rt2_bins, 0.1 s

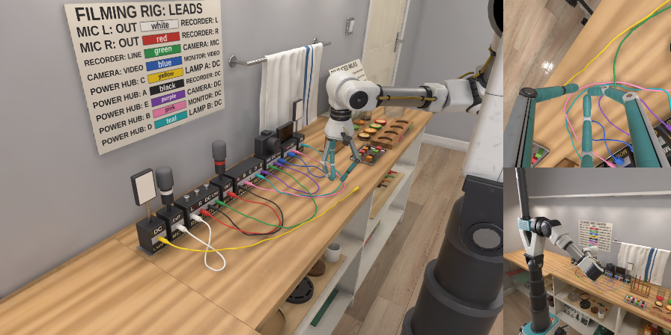R 384 -353 82, 1 -9 -100, 99 14 0, 13, tips 0 -24 200, 6 4 200, -6 4 199. Base. Camera 48 555 600, 52 -72 -46, -81 -59 0

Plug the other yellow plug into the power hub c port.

0 122 114 123 131 129 118 237 128 128 128 128 128 128 128 128 128 128 128 128
